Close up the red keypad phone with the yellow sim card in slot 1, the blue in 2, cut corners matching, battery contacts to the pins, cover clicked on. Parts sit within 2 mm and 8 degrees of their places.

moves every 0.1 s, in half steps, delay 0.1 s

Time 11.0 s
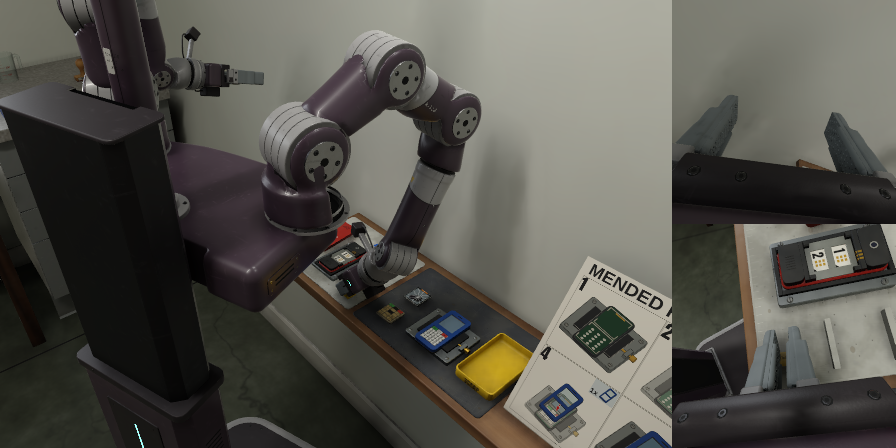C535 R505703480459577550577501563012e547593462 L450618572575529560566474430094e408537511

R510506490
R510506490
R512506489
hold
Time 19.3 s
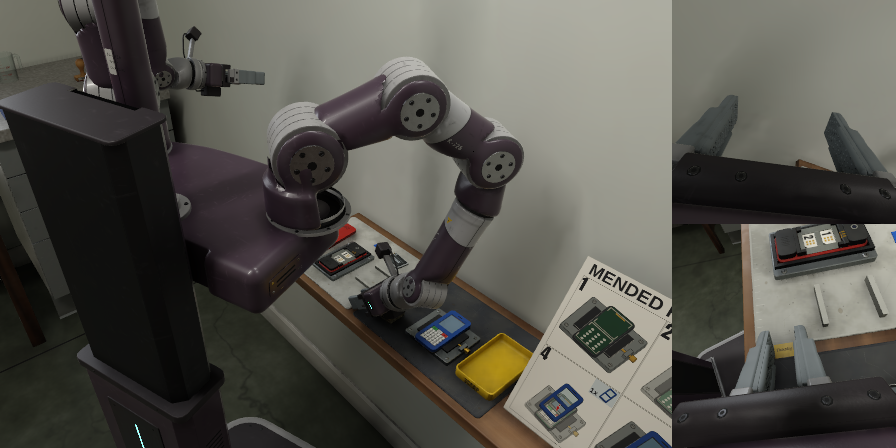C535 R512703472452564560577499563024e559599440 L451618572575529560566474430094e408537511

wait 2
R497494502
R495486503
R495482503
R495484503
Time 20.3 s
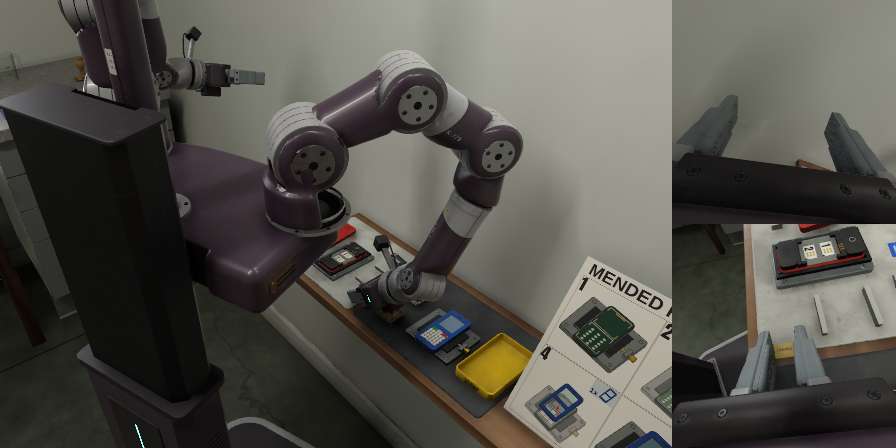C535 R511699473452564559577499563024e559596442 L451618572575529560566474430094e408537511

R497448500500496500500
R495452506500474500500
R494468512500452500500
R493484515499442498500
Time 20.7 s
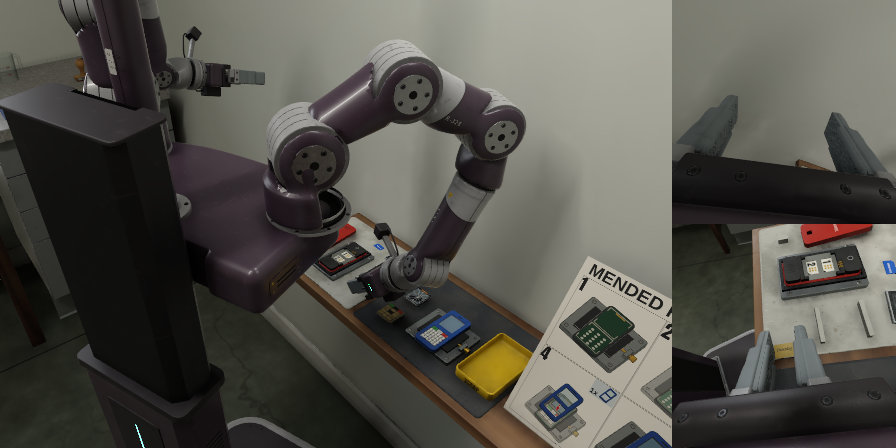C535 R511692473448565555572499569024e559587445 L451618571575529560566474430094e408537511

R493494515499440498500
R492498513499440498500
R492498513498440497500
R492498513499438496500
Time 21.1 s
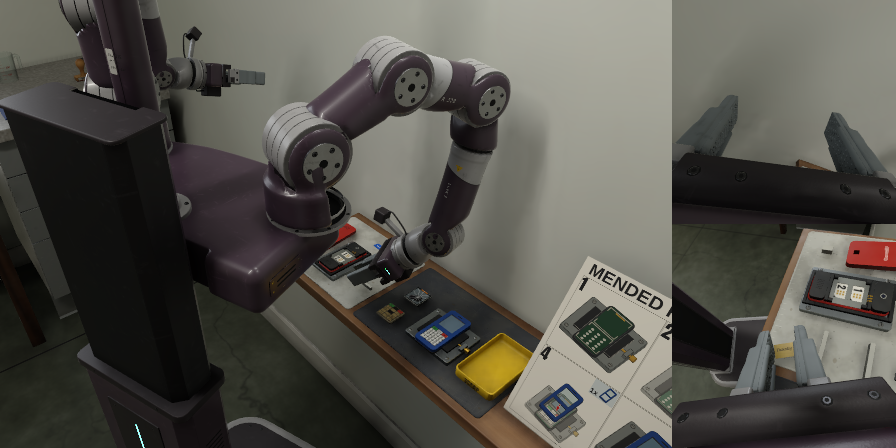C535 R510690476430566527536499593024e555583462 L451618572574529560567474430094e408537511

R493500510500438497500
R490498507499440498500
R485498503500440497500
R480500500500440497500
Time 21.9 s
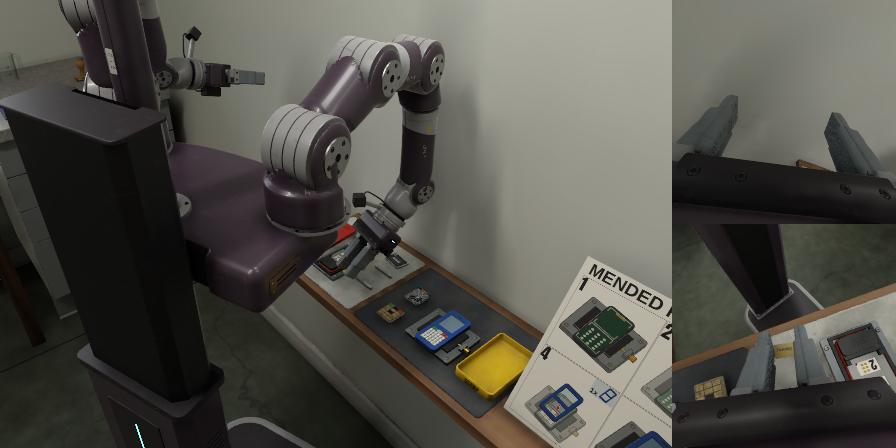C535 R505690478440571463447499585024e534581490 L451618572574529560567474430094e408537511

R515500524510442490500
R514500522509440491500
R508500519508440494500
R503500515505440497500
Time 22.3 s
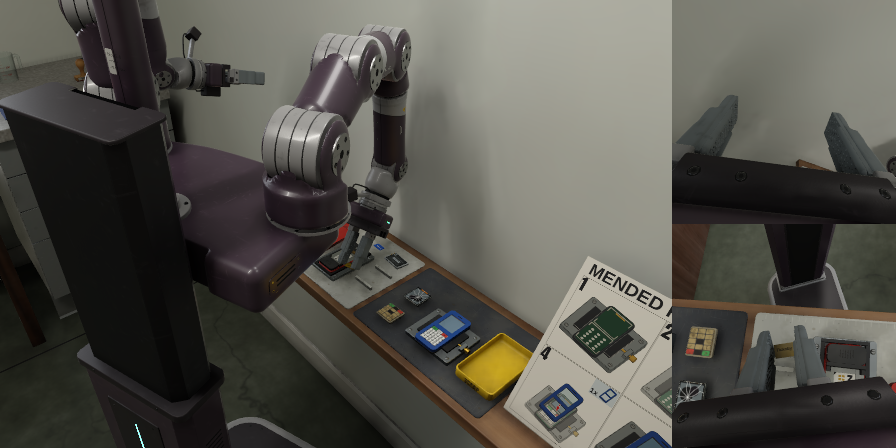C535 R508690483466577446415499553024e521579497 L451618572575529560566474430094e408537511

R502498513503438498500
R502498513502438499500
R500498514502440499500
R500498514502440499500
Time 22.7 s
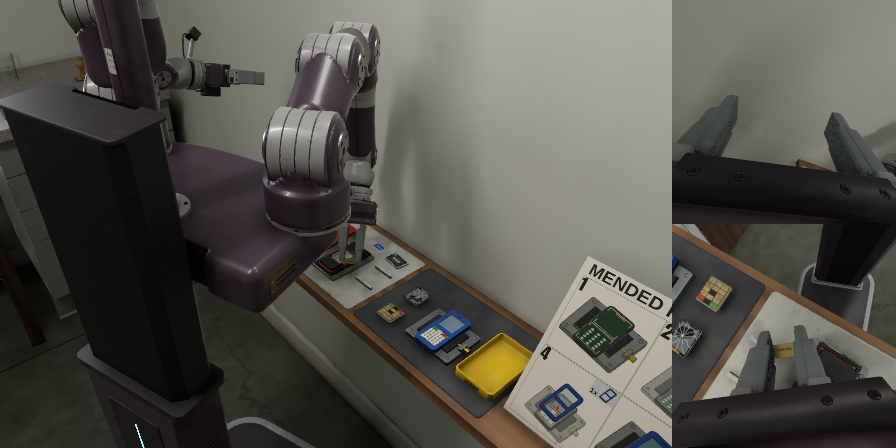C535 R509690486493579439400499510024e508579501 L451618572575529560566474430094e408537511

R502498513499440498500
R502500513498440497500
R502500516498440497500
R500498517496440498500
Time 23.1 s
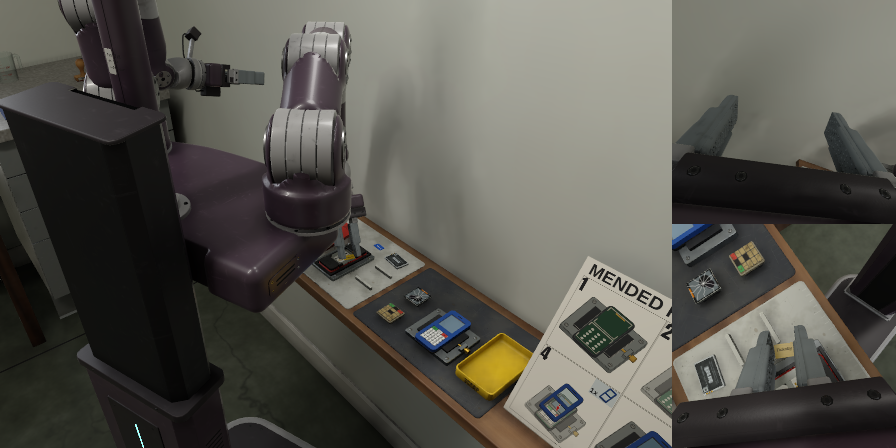C535 R510690490522578442406500465024e495579503 L451618572575529560566474430094e408537511

R500498517495440496500
R502498516497440495500
R500498517500440497500
R500498517502438499500
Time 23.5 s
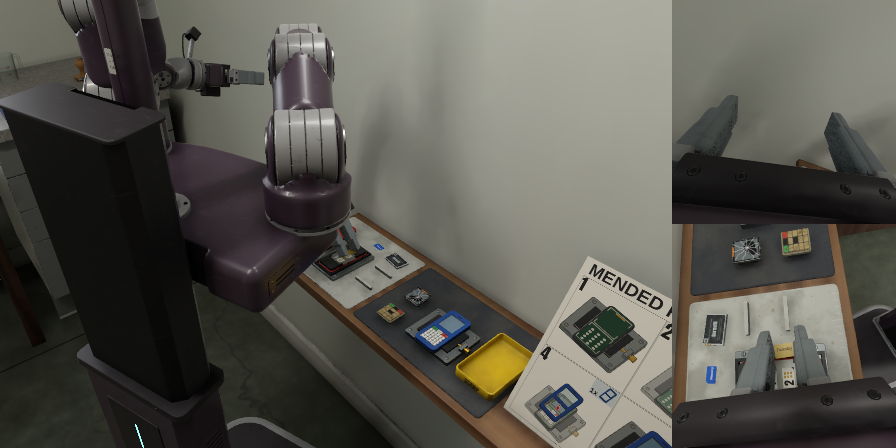C535 R510690495547576455431499427024e484579502 L451618572575529560566474430094e408537511

R500498517501438502500
R498500518501440502500e469490490 Le499500498
R498500518501440502500e475492489
R498498518501440502500e481492484
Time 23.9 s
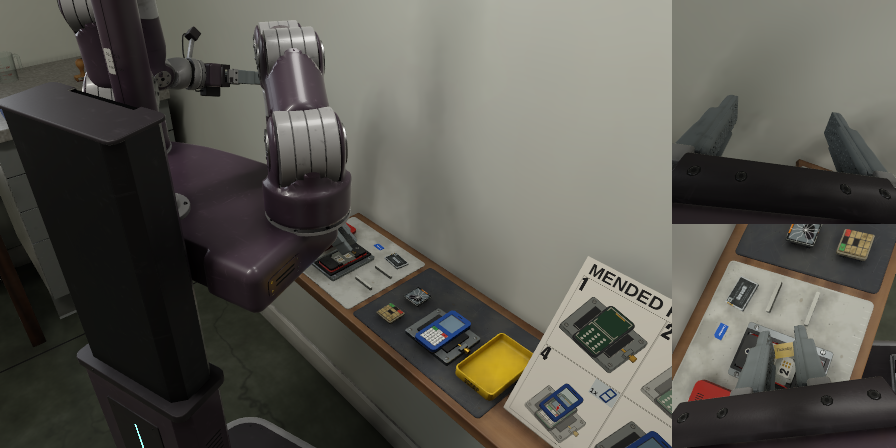C535 R510690499561577481471499404024e476577500 L451618572575529560566474430094e408537511

R498498518501440502500e489492481
R498498518501440502500e497494482
R497498520502440503500e504496485
R497498520501440502500
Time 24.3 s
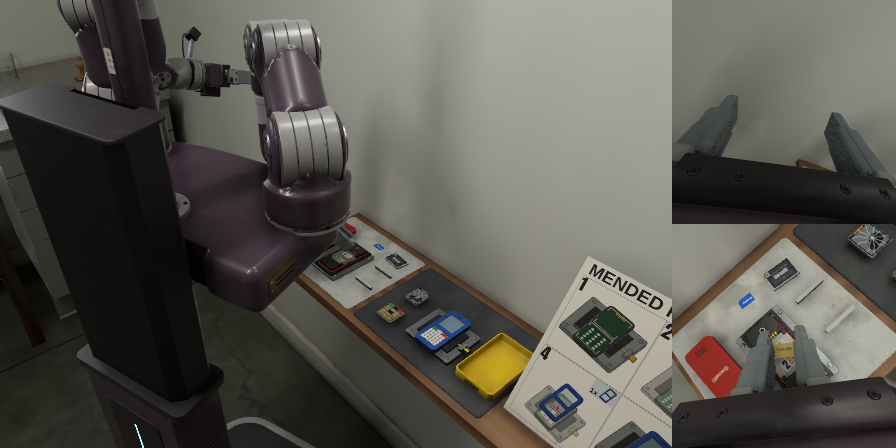C535 R509690504562578510516499401024e473576496 L451618572575529560566474430094e408538511

R497502520500440503500
R499518516500450503500
R499532513501462502500
R500530507501478502500
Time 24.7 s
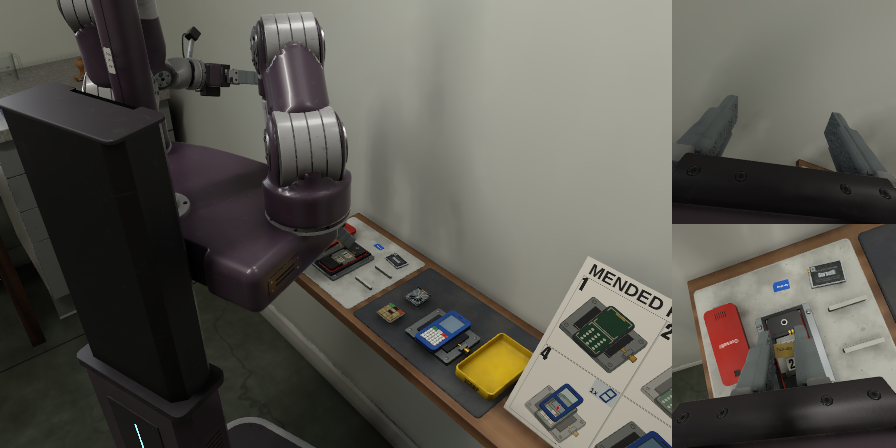C535 R508692508551579533556499417024e477577494 L451618572575529560566474430094e408538511

R501518502
R503508498
hold
R500498497
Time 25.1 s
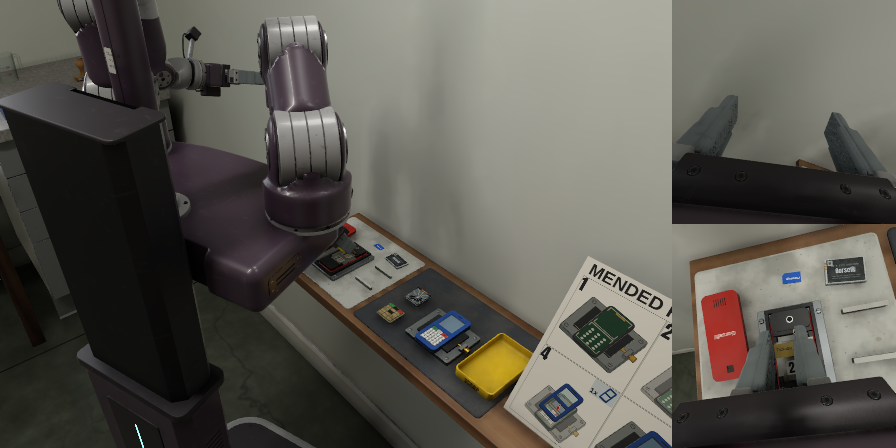C535 R508697509547580538564500423024e479582494 L451618572575529560566474430094e408538511

hold
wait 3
R503500498
hold
hold
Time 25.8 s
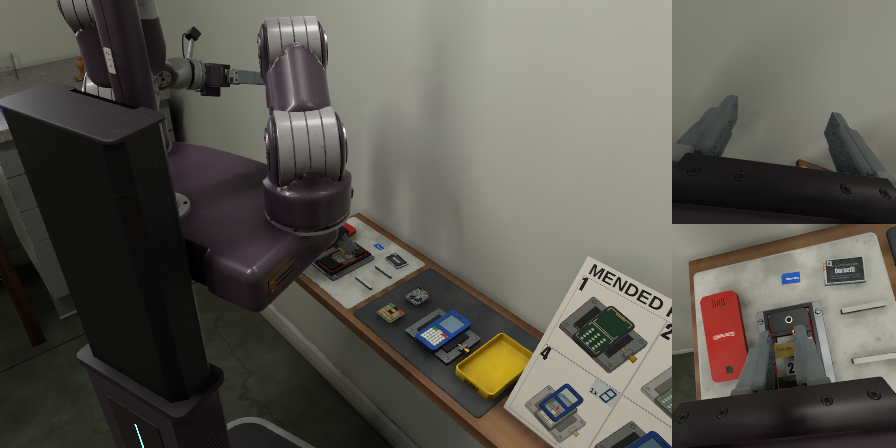C535 R508697509547580538563500423024e479582494 L451618572575529560566474430094e408538511

hold
R505500494
R510504490500498500500
R510508493
R508508494
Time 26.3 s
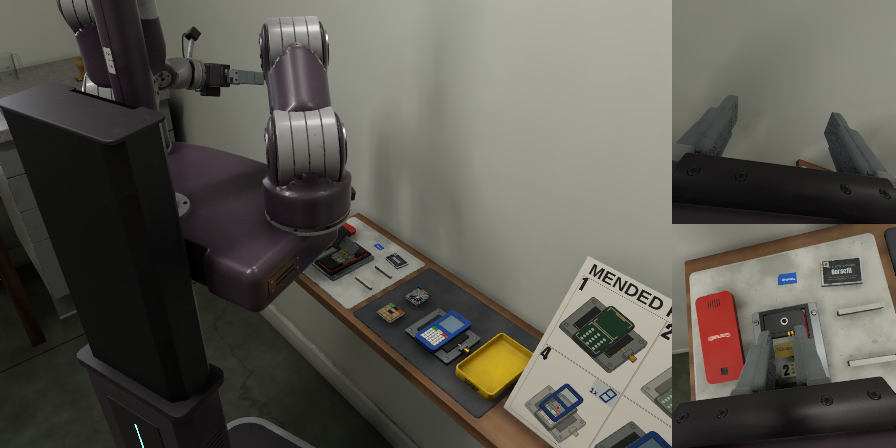C535 R510698508546580538564500423024e480583494 L451618572575529560566474430094e408538511

hold
hold
hold
R500500497500498500510
R500500497500498500504
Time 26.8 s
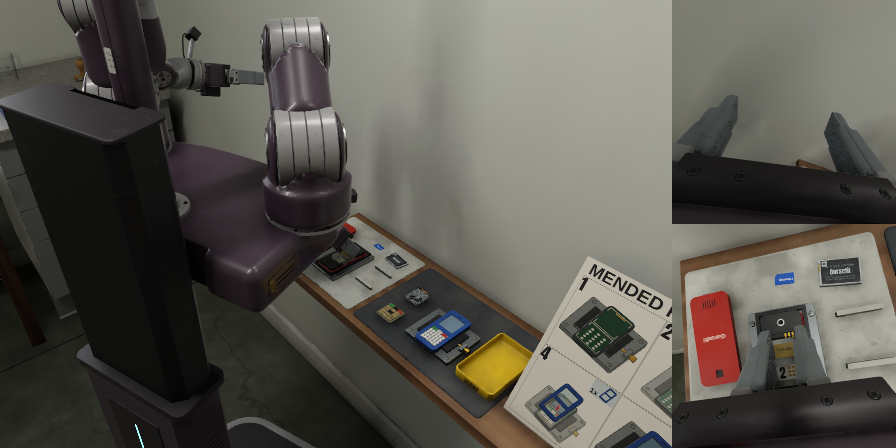C535 R510699508546580538564500423024e481584495 L451618572575529560566474430094e408538511

hold
hold
hold
hold
R500492497500500500506
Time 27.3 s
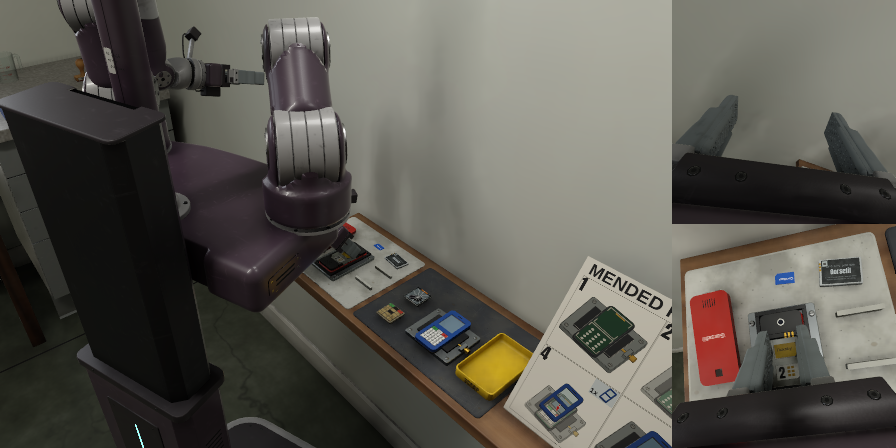C535 R510699508546580539565500424028e482584495 L451618572575529560566474430094e408538511

R500486497
R500488497
hold
hold
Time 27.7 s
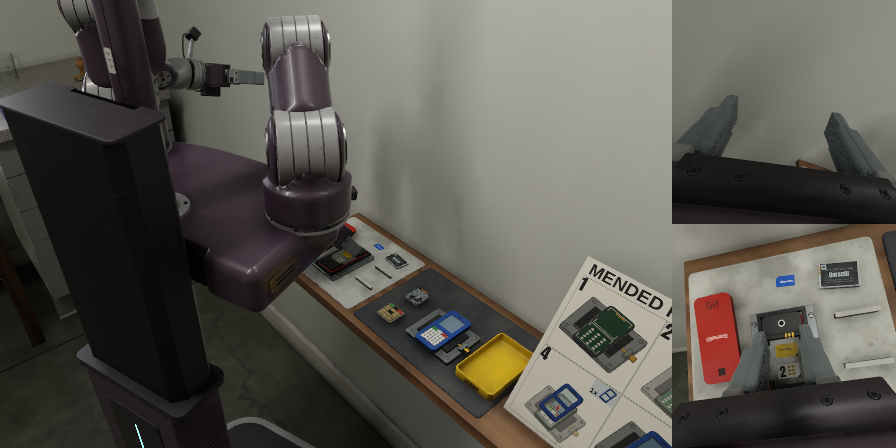C535 R510697508546580539565500424034e482582494 L451618572575529560566474430094e408538511

hold
hold
hold
R500500497502500499466
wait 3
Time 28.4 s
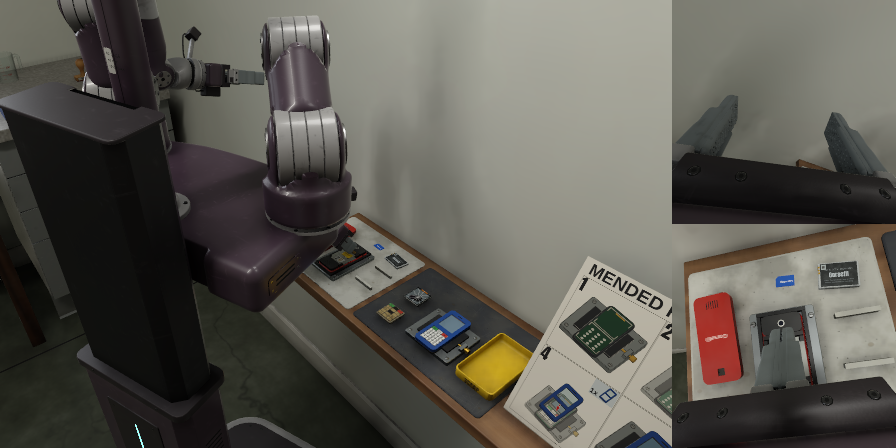C535 R510697508546579539565500424000e481583494 L451618572575529560566474430094e408538511

R502502499
R503508498
R502510499
R499508498
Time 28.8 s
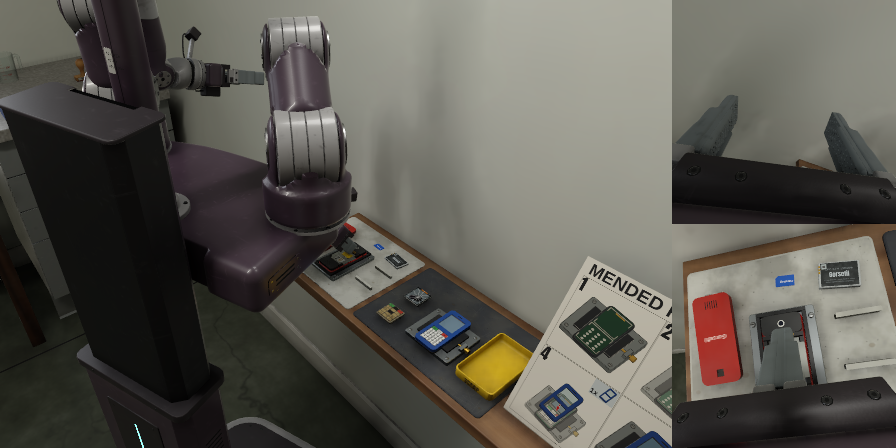C535 R511698508546579539565500424000e482584494 L451618572575529560566474430094e408538511

R496504498
R493500500
R493494500
R497486500
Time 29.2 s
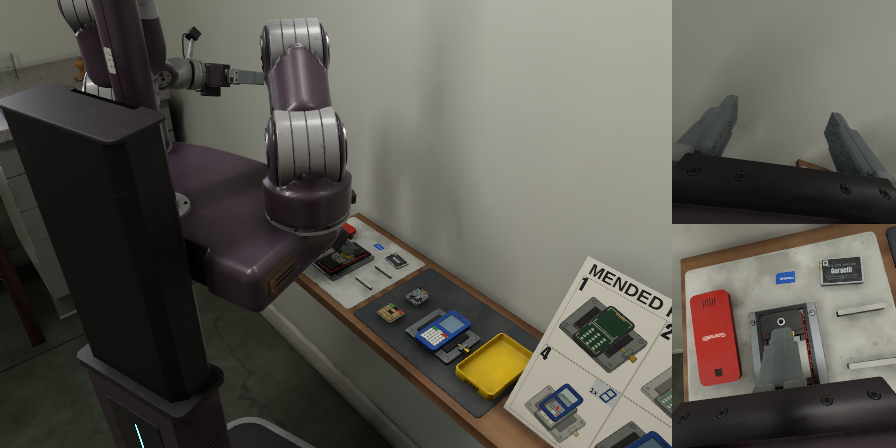C535 R510700508547579539565500424000e481585494 L451618572575529560566474430094e408538511

R499484498
R500490497
R502496499500500500538
hold
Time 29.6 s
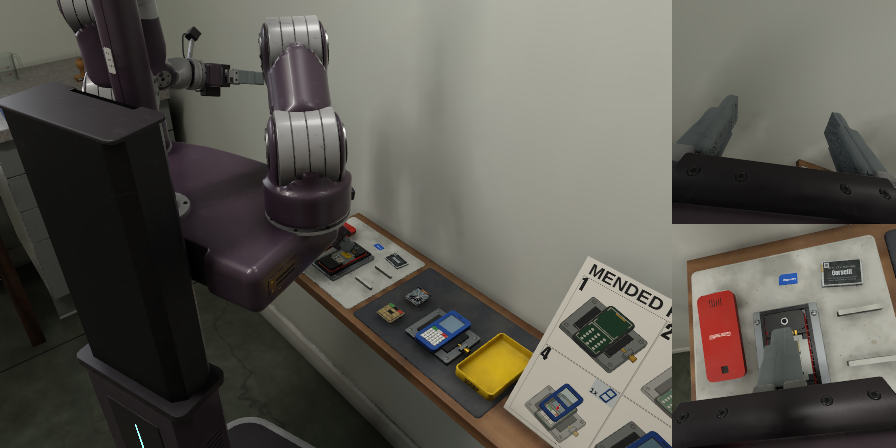C535 R509697508546579539565500424000e480582494 L451618572575529560566474430094e408538511

R500498497
hold
hold
hold
R518484497502502499500
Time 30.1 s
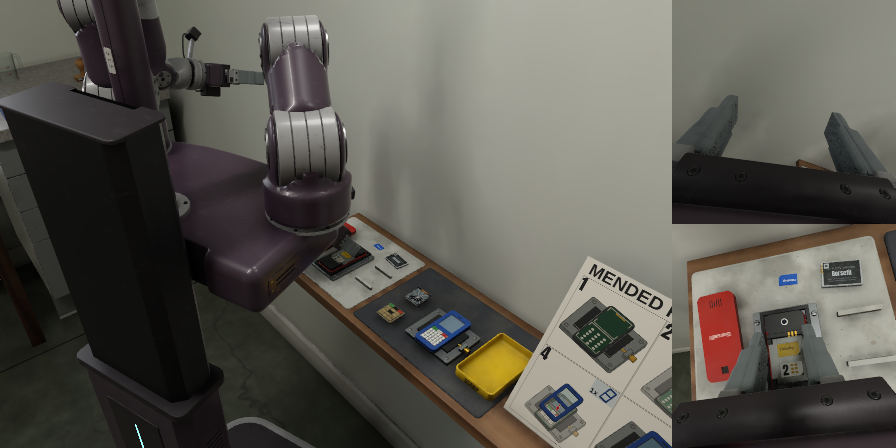C535 R509697508546580539565499424038e480582494 L451618572575529560566474430094e408538511

R539472496505506497500
R567478494507510493500
R589490490509512489522e568510496
R599496491507512490500
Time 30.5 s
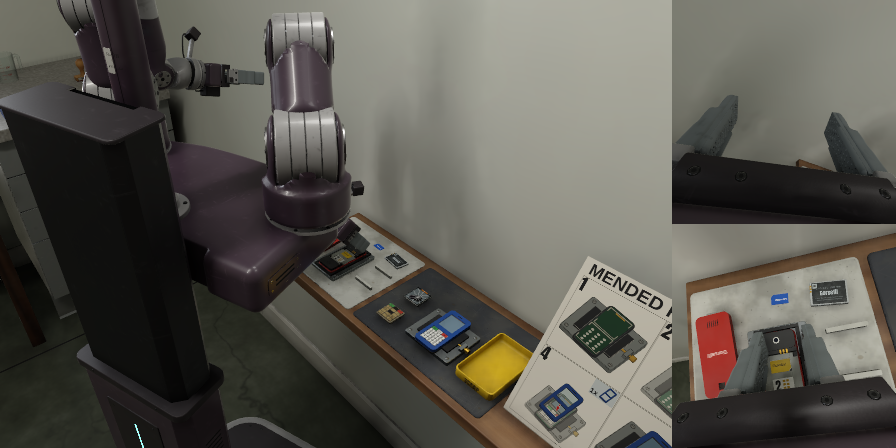C535 R517693508550577539562500421038e487580494 L450618572575529560566474430094e408538511

R597500492506512491500
R576514492504510492500
R550528494502506496500
R524526495
